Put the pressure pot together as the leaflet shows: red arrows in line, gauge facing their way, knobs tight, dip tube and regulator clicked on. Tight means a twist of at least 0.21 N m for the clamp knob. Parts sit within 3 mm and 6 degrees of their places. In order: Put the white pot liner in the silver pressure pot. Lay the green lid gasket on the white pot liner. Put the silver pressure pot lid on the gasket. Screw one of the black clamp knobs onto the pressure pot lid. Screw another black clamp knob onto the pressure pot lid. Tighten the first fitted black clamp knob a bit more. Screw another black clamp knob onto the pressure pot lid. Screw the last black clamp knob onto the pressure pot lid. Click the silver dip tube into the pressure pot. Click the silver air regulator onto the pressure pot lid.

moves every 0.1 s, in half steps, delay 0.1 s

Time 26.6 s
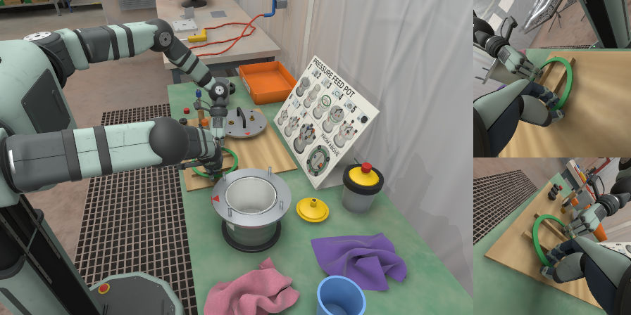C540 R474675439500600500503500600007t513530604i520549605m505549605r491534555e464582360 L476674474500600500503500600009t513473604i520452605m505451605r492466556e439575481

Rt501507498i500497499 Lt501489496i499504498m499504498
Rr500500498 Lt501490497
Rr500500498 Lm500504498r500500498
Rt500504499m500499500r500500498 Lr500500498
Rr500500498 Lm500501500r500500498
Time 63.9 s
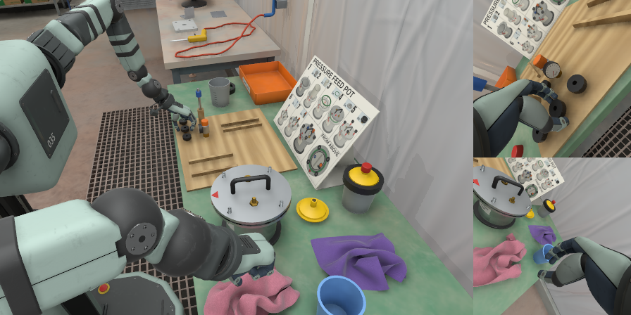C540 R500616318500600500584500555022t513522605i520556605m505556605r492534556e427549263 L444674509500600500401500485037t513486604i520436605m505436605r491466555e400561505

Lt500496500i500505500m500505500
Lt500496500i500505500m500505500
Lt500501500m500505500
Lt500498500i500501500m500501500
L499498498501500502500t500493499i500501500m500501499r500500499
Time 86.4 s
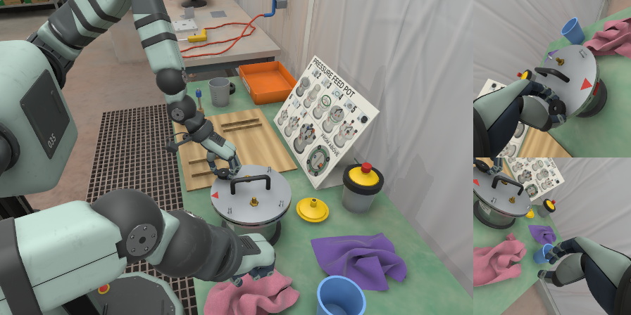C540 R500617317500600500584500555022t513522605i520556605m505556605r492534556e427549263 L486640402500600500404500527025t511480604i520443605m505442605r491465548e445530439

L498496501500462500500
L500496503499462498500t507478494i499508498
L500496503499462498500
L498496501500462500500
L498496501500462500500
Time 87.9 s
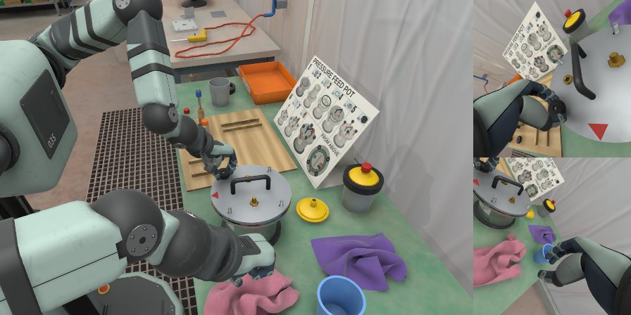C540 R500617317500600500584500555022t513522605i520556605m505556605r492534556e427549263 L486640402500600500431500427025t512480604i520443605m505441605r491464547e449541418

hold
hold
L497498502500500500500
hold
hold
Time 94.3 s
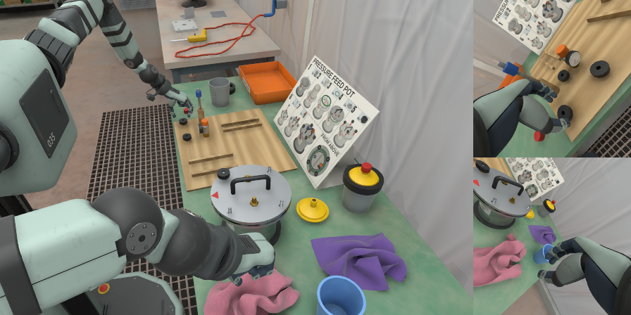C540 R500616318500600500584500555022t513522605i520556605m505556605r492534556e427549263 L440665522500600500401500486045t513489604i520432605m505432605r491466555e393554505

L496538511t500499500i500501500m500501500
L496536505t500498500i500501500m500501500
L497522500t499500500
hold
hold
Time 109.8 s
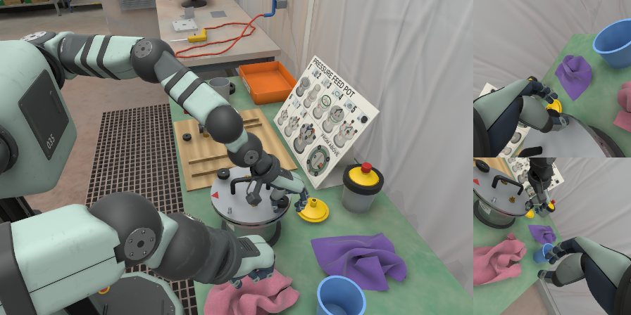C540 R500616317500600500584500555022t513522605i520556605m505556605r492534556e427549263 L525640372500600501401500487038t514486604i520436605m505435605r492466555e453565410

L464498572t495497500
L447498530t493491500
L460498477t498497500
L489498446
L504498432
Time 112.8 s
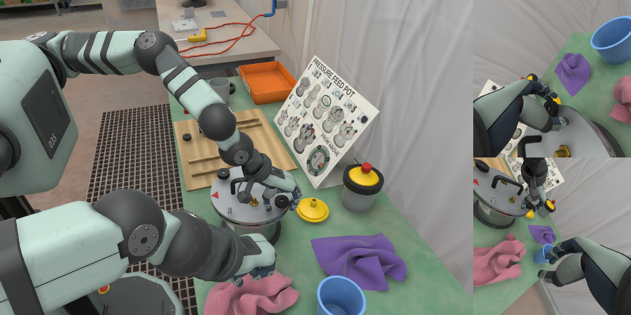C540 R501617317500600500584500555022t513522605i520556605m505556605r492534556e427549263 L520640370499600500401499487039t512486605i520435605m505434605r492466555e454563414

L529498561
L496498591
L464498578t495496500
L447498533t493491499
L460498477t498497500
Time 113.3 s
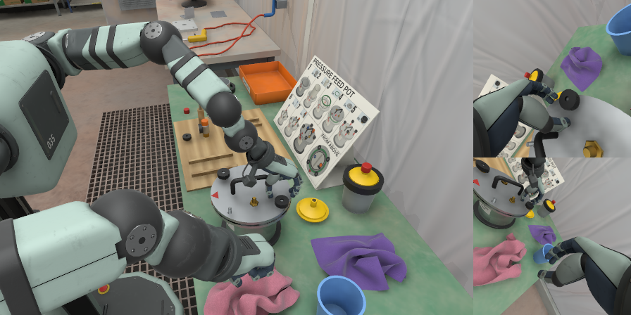C540 R500616318500600500584500555022t513522605i520556605m505556605r492534556e427548263 L521641384500600500401500486039t513488605i520436605m505436605r492466555e456561424

L490498444t500499500
L504498432
L508500434i500501500
L526500468i500504500
L541500511
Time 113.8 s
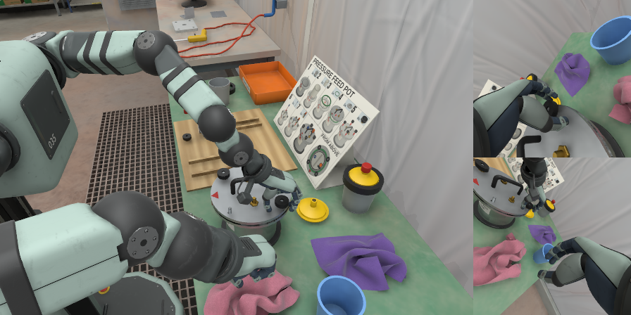C540 R501617317500600500584500555022t513522605i520556605m505556605r492534556e427549263 L520641372500600501401500486040t512486605i520435606m505432606r492466555e454562414

L527498562
L497498588e518482589
L465496577
L449498532t492491499
L460498477t498497500
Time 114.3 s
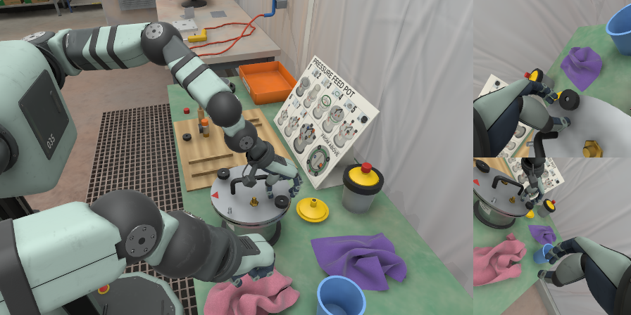C540 R500616318500600500584500555022t513522605i520556605m505556605r492534556e427548263 L521641384500600500401500486039t513487605i520436606m505436605r492466555e456561424

L489498446
L502498430t501501500
L508500434
L519500475498494501500
L529498518500484500500
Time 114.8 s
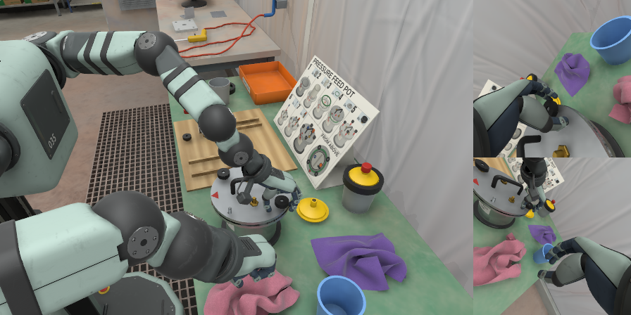C540 R501617317500600500584500555022t513522605i520556605m505556605r492534556e427549263 L520641370499600500401499486039t512486604i520435606m505434605r492466555e454563414

L515496539499480498500
L490498533499482498500
L486498521t499499500
L490498507500496500500
hold
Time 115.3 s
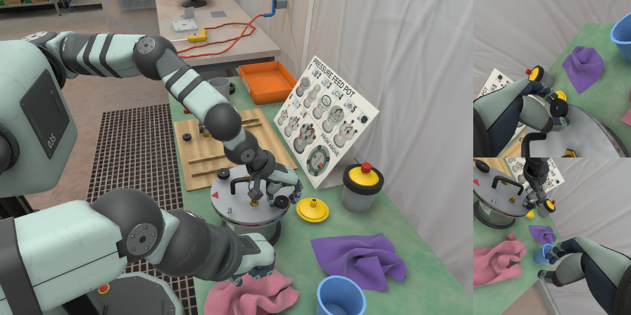C540 R500616317500600500584500555022t513522605i520556605m505556605r492534556e427548263 L522641377500600500404500473039t513487604i520436606m505436605r492466555e454565413

hold
hold
hold
hold
hold
L496500501
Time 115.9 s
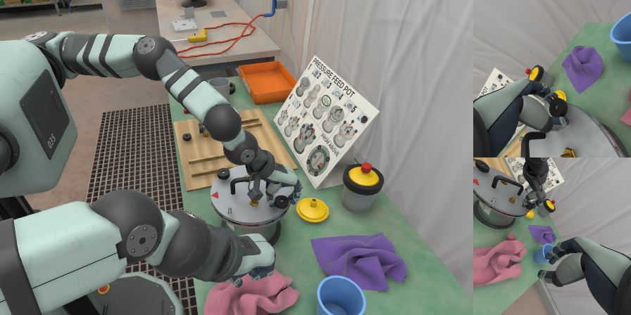C540 R500616317500600500584500555022t513522605i520556605m505556605r492534556e427549263 L522641377500600500404500472038t513486604i520436606m505436605r492466555e454565412

L496500498
hold
hold
hold
L494494499t500496500i500505500m500503500
L495490496t500495500i500506500m500505500
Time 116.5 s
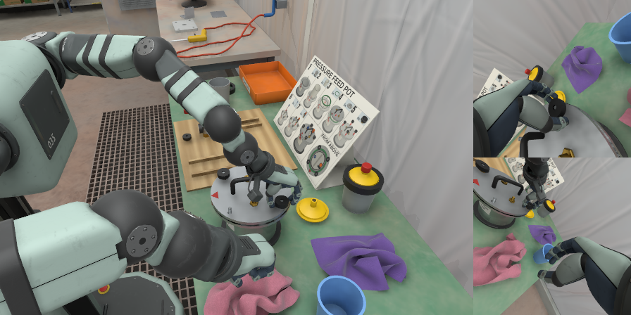C540 R500617317500600500584500555022t513522605i520556605m505556605r492534556e427549263 L522641376500600500404500472038t512486604i520436606m505436605r492466555e454565412

L495492496t500495500i500506500
Lt500496500i500507500m500505500
Lt500501500i500502499m500505500
Lt501490498i499507498m500504498
Lt502479494i498511497m500509497r500500498
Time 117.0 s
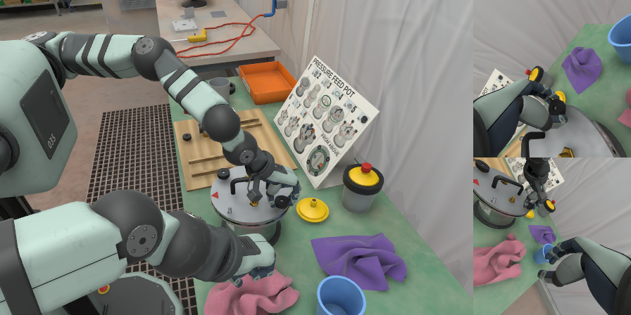C540 R500617317500600500584500555022t513522605i520556605m505556605r492534556e427549263 L522640375500600500404500472028t512482605i521442606m505441606r492466555e453564411

Lt503470489i498515495m500512494
Lr500500497
Lt504471490i498516495m499514495
Lt504472490r500500498
Lr500500498
hold
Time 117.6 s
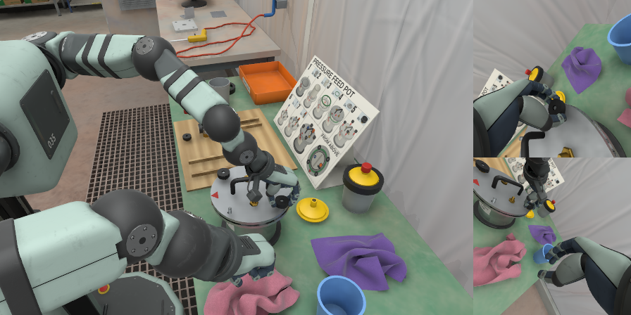C540 R500616317500600500584500555022t513522605i520556605m505556605r492534556e427549263 L521640375500600500404500472024t512480604i521444605m504442605r492466551e453564411

Lr500500498
L497496502500508500500
L497496502500524500500r500499498
L497498502500534500500
L497498502500538500500
L497498502500538500500
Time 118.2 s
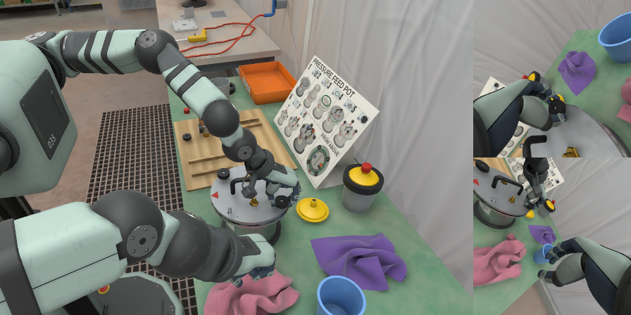C540 R500617317500600500584500555022t513522605i520556605m505556605r492534556e427549263 L521640375499600500401500483024t513480604i521444605m504442605r492466549e455562417

L497498502500538500500t503471489i497515495r500499499
L497498502498538501500
L497498502498538501500
L497498502499538498500e503500533
L497498502499538498500
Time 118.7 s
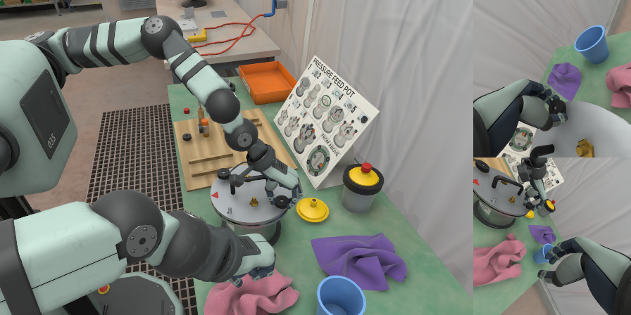C540 R500617317500600500584500555022t513522605i520556605m505556605r492534556e427549263 L521640375499600501402499519024t514480604i520444605m504443605r492464547e456558427

L497498502498538501500t501471489m501512495r500499499
L497498502500538500500
L497498502500540500500
L497498502500538500500
L497498502498538501500t499471489
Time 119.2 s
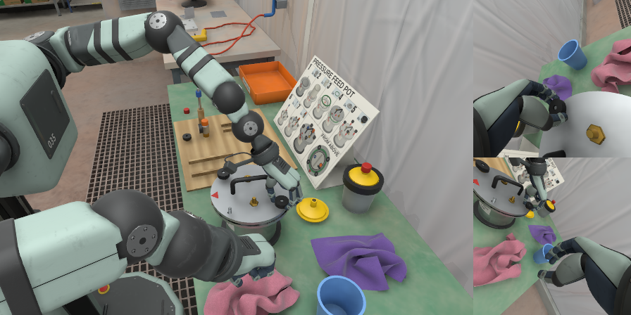C540 R500617317500600500584500555022t513522605i520556605m505556605r492534556e427549263 L521640375500600501416500555024t515480604i521443605m505443605r492463546e456558434

L497498502498538501500
L497498502500538500500
L497498502500538500500
L498498501500538500500
L500498503500538500500
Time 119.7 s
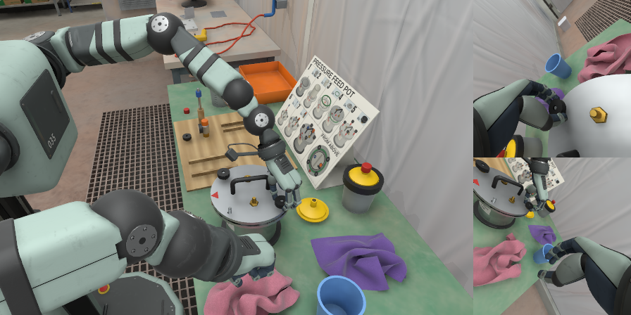C540 R500616317500600500584500555022t513522605i520556605m505556605r492534556e427549263 L521640375500600501441500580024t514480604i521443605m505443605r492463546e456560435

L500498503500538500500
L500498503500538500500
L500498503500538500500
L498498501500538500500
L497498502500530500500
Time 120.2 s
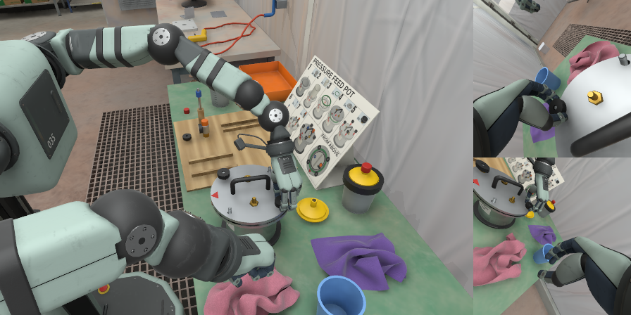C540 R500616317500600500584500555022t513522605i520556605m505556605r492534556e427549263 L521640376500600501469499595024t515480604i521443605m505443605r492463546e457565431

Lt497471489
L497498502500504500500
hold
Lt495471489m500511496
Lt497485496i499508498m500506498
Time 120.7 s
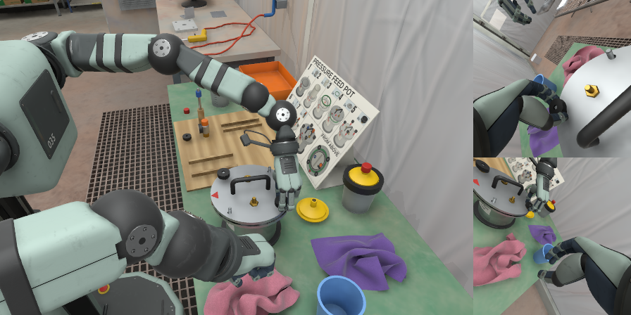C540 R500617317500600500584500555022t513522605i520556605m505556605r492534556e427549263 L521640376500600501486499599024t516480604i520443605m505443605r492463546e457569427

Lt501500500i500501500m500501500
Lt500501500i500499500m500499500
hold
Lt499500500i500499500m500499500
Lt499500500m500499500
Lt499505500i500496500m500495500
Lt497507499i499492499m501490500r500501504
Lt497505499i499493499m501492500
Lt497502500i499497500m500497500r500501504
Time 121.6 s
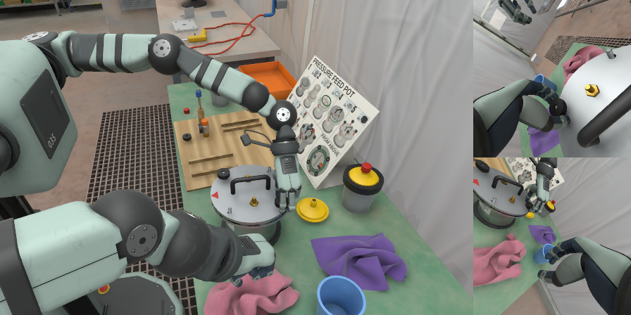C540 R500617317500600500584500555022t513522605i520556605m505556605r492534556e427549263 L522640376500600501486499599036t516486605i521437606m505437605r492464547e457569427

Lt498499500m500501500r500501505
hold
Lr500501504
hold
L497498502500492500500
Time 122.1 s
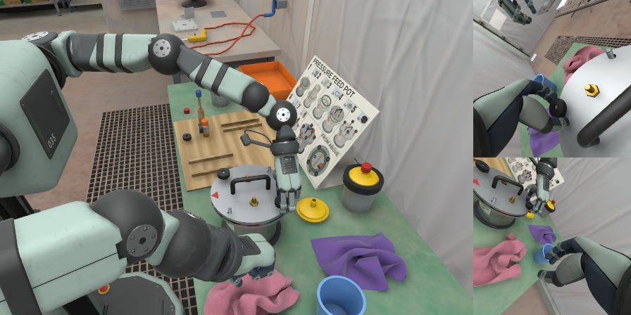C540 R500617317500600500584500555022t513522605i520556605m505556605r492534556e427549263 L522640376500600501486499599040t513487604i520434605m505434605r492466554e457569427

L497498502500476500500
L497498502499466498500
L495498504499462498500
L494498502500462500500e499486521
L496498501500462500500
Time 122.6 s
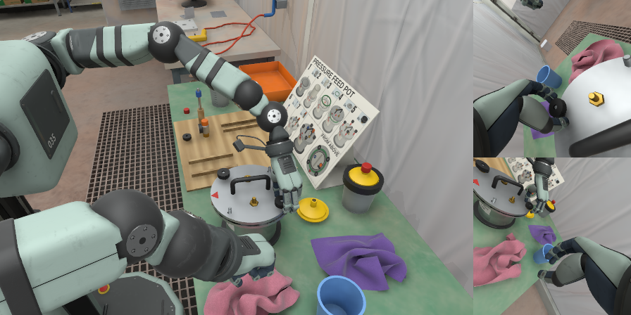C540 R500617317500600500584500555022t513522605i520556605m505556605r492534556e427549263 L522640376500600500465500594040t513487604i520434605m505434605r492466555e457563432

L498498501500462500500
L498498501500462500500
L497498502500462500500
L497498502500462500500
L497498502499462498500
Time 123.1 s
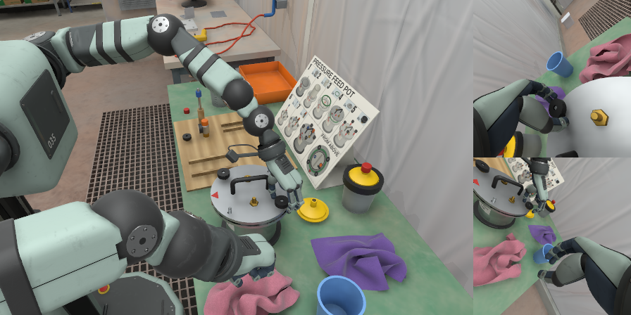C540 R500617317500600500584500555022t513522605i520556605m505556605r492534556e427549263 L522640375499600500431499573040t513487604i520434605m505434605r492466555e456560435

L496498501500462497500
L496498501502462499500
L497496500500464500500
L498498501500462500500
L498498501500462500500
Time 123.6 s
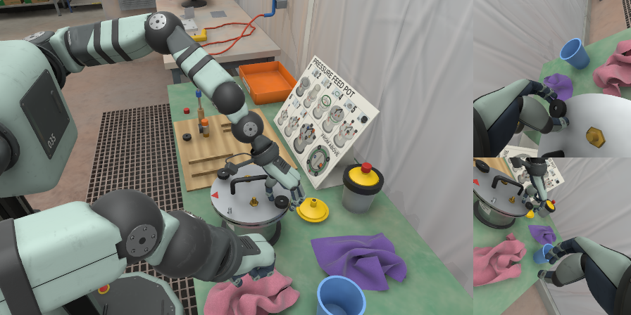C540 R500617317500600500584500555022t513522605i520556605m505556605r492534556e427549263 L522640375500600500411500545040t513487604i520434605m505434605r492466555e456558433

L496498501500462500500
L496498501502462499500
L497498502502462499500e500518467
L497498500499462498500
L498500501500462500500
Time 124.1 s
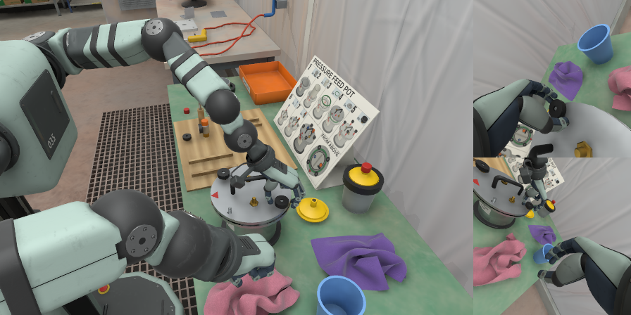C540 R500617317500600500584500555022t513522605i520556605m505556605r492534556e427549263 L522640375500600500401500514040t513487604i520434605m505434605r492466555e456560426

L497498502500462500500
L496496501500462500500
L496498501502462499500
L496500501502472499500
L497498502500486500500
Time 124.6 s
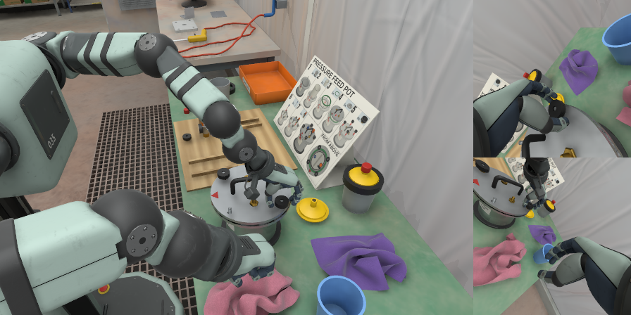C540 R500617317500600500584500555022t513522605i520556605m505556605r492534556e427549263 L521640375500600500403500476040t513487604i520434605m505434605r492466555e454564414

hold
hold
hold
hold
hold
L496498505t500497500i500504500m500503500
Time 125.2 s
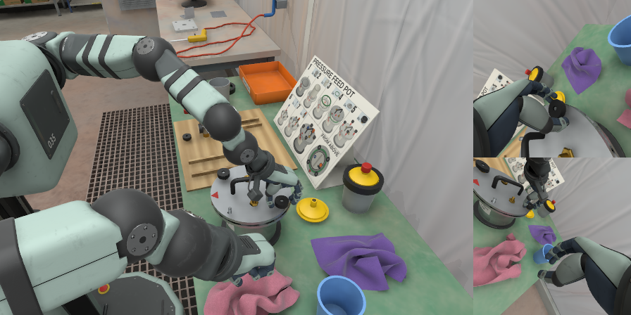C540 R500616317500600500584500555022t513522605i520556605m505556605r492534556e427549263 L522640375499600499404499472040t513487604i520434605m505434605r492466555e453565411

Lt500495500i500505500m500505500
L498498507i500505500
Lt500496500i500506500m500505500
Lt500497500i500506500m500505500
Lt500502500i500506500
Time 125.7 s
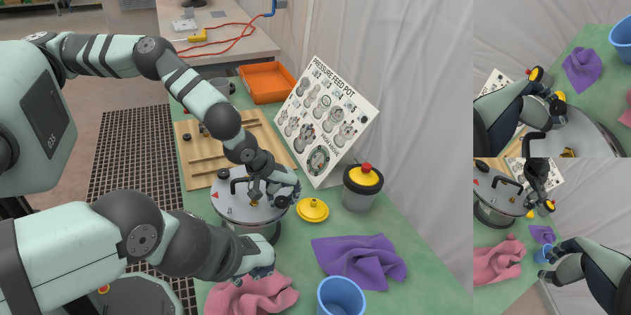C540 R500616317500600500584500555022t513522605i520556605m505556605r492534556e427549263 L522640376499600500404499472031t513483604i520440606m505439605r492466555e454565412

Lt500502500i500501499m500505500
Lt500493499i500504499m500502499
Lt501481496i499509497m500507497r500500498
Lt502473492i498514496m500510495
Lt502480495i498511497m500509497r500500497
